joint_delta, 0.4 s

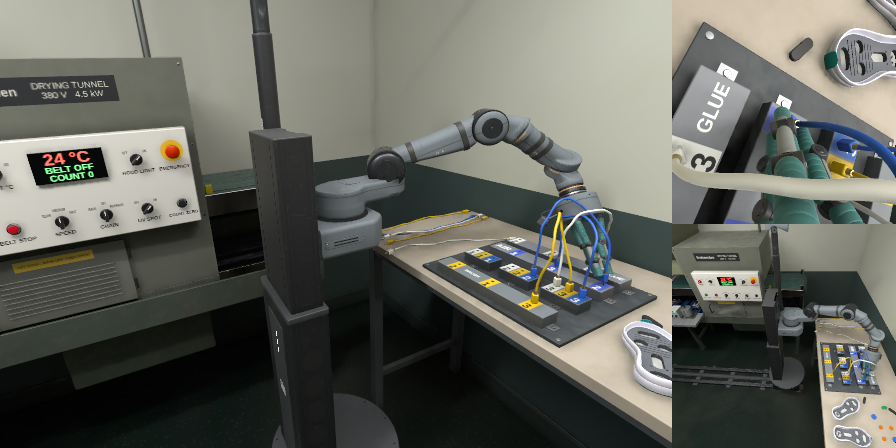R joints -5 35 63 64 -61 60 -3, 594 -395 923, -13 -57 -81, -22 -78 58, 16. Torso joints 793. Base. Camera -355 -874 1385, 39 86 -34, 90 -43 -5

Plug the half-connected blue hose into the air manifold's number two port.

R531481501490558493450484 B500500500
